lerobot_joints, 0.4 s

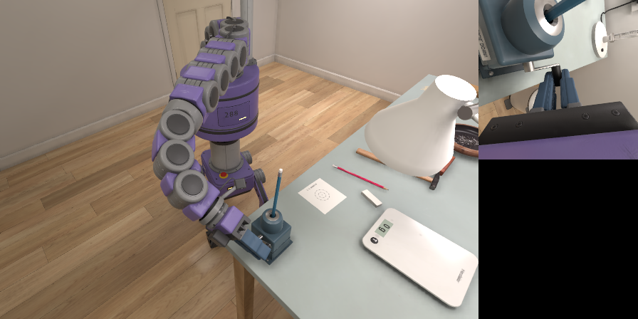R joints 1 30 21 4 56 26 4, 787 -188 83, 59 55 -59, 58 21 78, 13. Torso joints 28. Camera 1050 -339 619, -70 28 -66, 39 92 -2
{"j1.pos": 1.0, "j2.pos": 30.4, "j3.pos": 20.7, "j4.pos": 3.6, "j5.pos": 56.5, "j6.pos": 25.8, "j7.pos": 4.1, "grip.pos": 14, "t1.pos": 28.0}

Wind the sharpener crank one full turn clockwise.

{"j1.pos": 2.3, "j2.pos": 32.0, "j3.pos": 19.4, "j4.pos": 2.9, "j5.pos": 60.0, "j6.pos": 25.3, "j7.pos": 3.6, "grip.pos": 11, "t1.pos": 28.0}
